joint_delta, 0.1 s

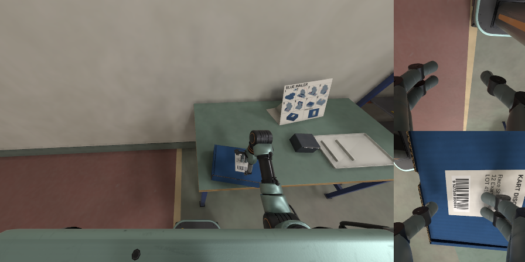R joints 7 6 101 8 -114 9, 421 -265 910, -11 2 -99, 99 -13 -11, 60, tips 0 -39 146, 12 38 147, -12 38 146. L joints -64 8 91 8 -40 90, -144 287 702, -24 0 -97, 0 -100 0, 60, tips 0 39 145, 12 -38 147, -12 -38 147. Torso joints 840. Base. Head 0 52. Camera 126 0 1596, 62 0 -78, 0 -100 0

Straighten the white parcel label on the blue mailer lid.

R471515527518508522501t500500499i500500500m500500501 Lt500500500i500500500m500500500 E499500
